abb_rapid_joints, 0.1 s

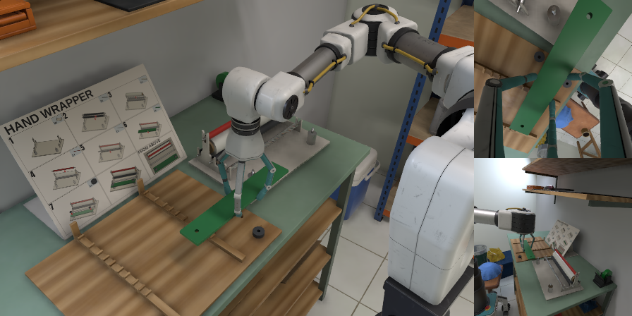R joints 90 27 -97 126 84 -84 -87, 425 16 937, 0 1 -100, -99 -11 0, 71, tips 0 -44 200, 36 19 200, -36 19 200. Torso joints 389. Base. Camera -79 510 1616, 57 -54 -62, -68 -73 1
MoveAbsJ [89.9,27.2,-97.1,126.4,84.2,-84.0,-87.0], vmax, fine, tool0;
g_MoveTo 71.2;
Set_thumb [0.0,-44.4,199.8];
Set_index [35.5,19.2,200.0];
Set_middle [-36.5,18.9,200.1];
Set_torso [389.2];
Set_base [0.0,0.0,0.0];

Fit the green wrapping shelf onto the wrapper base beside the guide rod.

MoveAbsJ [90.5,36.8,-97.9,127.3,84.4,-83.9,-95.2], vmax, fine, tool0;
g_MoveTo 56.3;
Set_thumb [0.0,-27.7,197.6];
Set_index [27.6,6.2,197.9];
Set_middle [-28.4,6.0,198.1];
Set_torso [390.3];
Set_base [0.0,0.1,0.0];
